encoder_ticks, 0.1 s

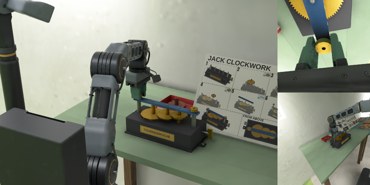R joints -15 27 78 0 75 110, 551 129 147, 0 0 -100, -100 9 0, 26. Torso joints 378. Base. Camera -885 -710 893, 79 46 -41, 49 -87 -3
1881,2352,2936,2047,2903,3300,26,378,0,0,2048

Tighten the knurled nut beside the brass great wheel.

1881,2348,2941,2048,2897,3604,0,378,0,0,2048
